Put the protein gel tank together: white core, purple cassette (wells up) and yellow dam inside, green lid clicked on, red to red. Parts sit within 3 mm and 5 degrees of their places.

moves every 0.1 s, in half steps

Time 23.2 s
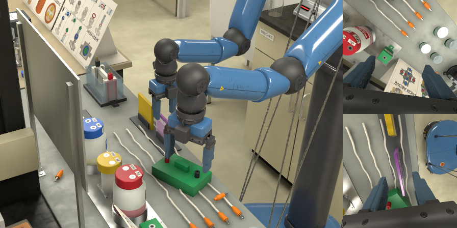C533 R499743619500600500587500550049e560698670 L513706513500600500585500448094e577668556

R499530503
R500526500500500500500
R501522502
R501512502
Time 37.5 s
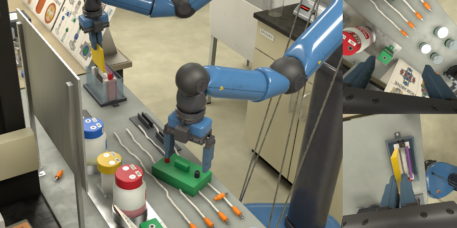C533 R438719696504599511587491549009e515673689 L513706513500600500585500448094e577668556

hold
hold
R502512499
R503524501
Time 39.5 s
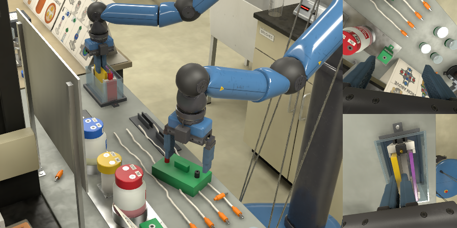C533 R440746698500600500587500549009e519677693 L513706512500600500586500448094e577668556

R500506500
R500502500
hold
hold
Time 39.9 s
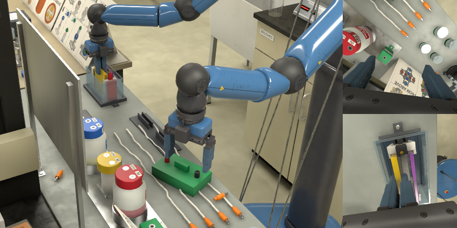C533 R440747698500600500587500549009e519677693 L513706513500600500585500448094e577668556

hold
hold
R500502500499500498510
hold
hold
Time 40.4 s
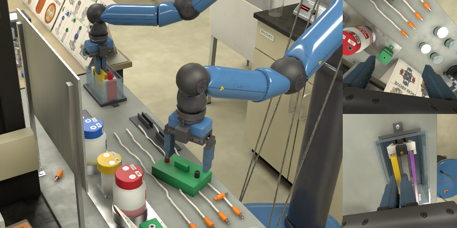C533 R439747698500600500587500549009e518677693 L513706513500600500585500448094e577668556

hold
hold
hold
hold
R503498501
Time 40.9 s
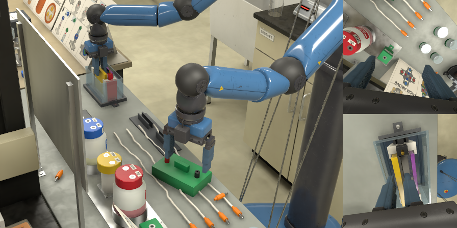C533 R439747698501600499587500549019e518677693 L513706513500600500585500448094e577668556

hold
hold
hold
R500480500
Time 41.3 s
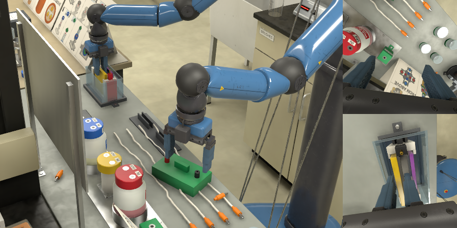C533 R440747698501600499587500549019e518677693 L513706513500600500585500448094e577668556

R501460497
R503444492500506500500
R509434486500512500531
R523442465500520500500
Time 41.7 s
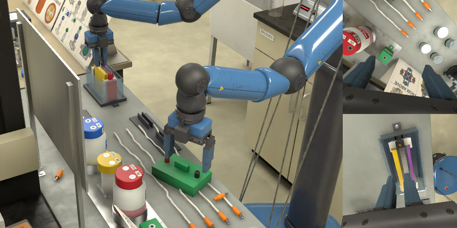C533 R440735696500600499589500545019e520679692 L513706513500600500585500448094e577668556

R537460442500528500500
R547480423500536500500
R552498415499544498500
R555510411499550498500
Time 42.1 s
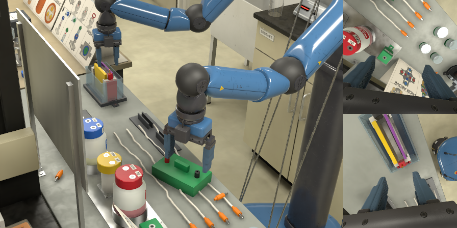C533 R448730683499600499597501524051e529686686 L513706513500600500586500448094e577668556

R553516412499554498500
R553518412499556498500
R552516415500560500500
R551516417500562500500
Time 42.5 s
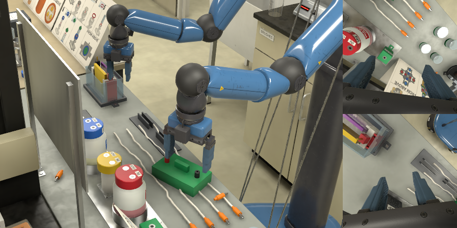C533 R461733661499600500597500476051e538691679 L513706513500600500585500448094e577668556

R550516420500562500500
R547514423497560499500
R545514424497560499500
R545514424500562500500
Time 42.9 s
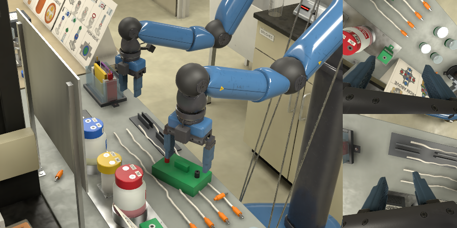C533 R471736645499600500580500439051e545694674 L513706513500600500585500448094e577668556

R548514425500562500500
R548512425497562499500
R547512423497562499500
R547514423500560500500
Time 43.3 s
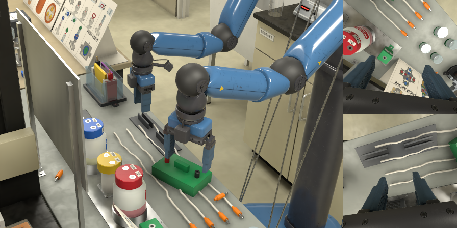C533 R482740626499600500537500407051e549694668 L513706513500600500585500448094e577668556

R546514421500560500500
R549516418499562498500
R551516417497562499500
R552514415498558501500
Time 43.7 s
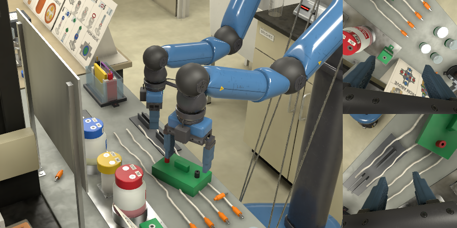C533 R493744608500600500491500400051e552693661 L513706513500600500585500448094e577668556

R553514412500554500500
R553514412500552500500
R553514412498546501500
R551514417497540499500
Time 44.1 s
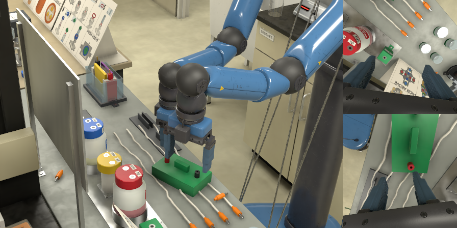C533 R503747591500600501457501410051e553690651 L513706513500600500585500448094e577668556

R547514423497532499500
R536510440498522501500
R525506460500514500500
R512502482
